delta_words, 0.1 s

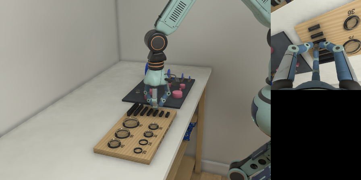R 65 446 937, 0 100 1, -95 1 -31, 19, tips 0 -17 147, 16 9 146, -15 9 147. Base. Camera 504, -2 38 93, 100 4 0

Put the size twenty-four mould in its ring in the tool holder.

R left 14 up 2 near 51 tipaway 0 close 15t500504498i496497498m504497498 B500500500
